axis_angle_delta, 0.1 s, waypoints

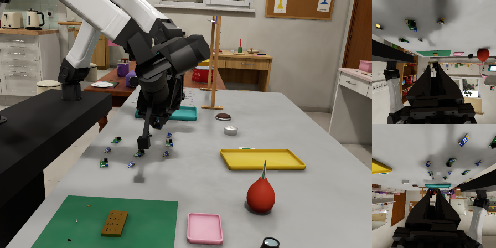R 416 -43 99, 1 79 -61, -99 7 7, 19. L 421 -16 106, -12 -83 -55, 99 -8 -10, 22. Camera 538 -830 353, -6 95 -30, 100 8 5

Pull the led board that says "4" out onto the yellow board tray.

right position: -0.1 0.0 0.0; rotation: -0.52 -0.32 -0.79 0.7; gripper: 0.9
left position: 0.0 0.0 0.0; gripper: 0.1
